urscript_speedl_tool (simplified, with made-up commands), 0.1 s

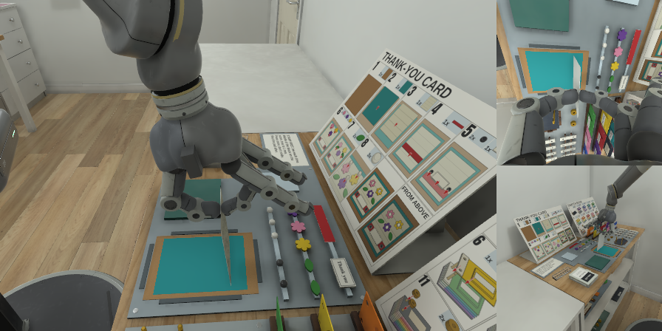R -31 318 331, 22 97 3, 97 -23 8, 0, tips 0 -13 157, 30 122 159, 0 9 160, -30 117 163. Base. Camera 436, 1 57 82, 100 -2 0

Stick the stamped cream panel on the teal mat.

speedl(in_tool([0.001, 0.016, 0.013, 0.00, 0.00, 0.00]), a=5)
rq_move(255)
set_thumb([0.000, 0.000, 0.000])
set_index([0.000, 0.000, 0.000])
set_middle([0.000, 0.009, -0.013])
set_ring([0.000, -0.020, 0.020])
set_base([0.000, 0.000, 0.00])
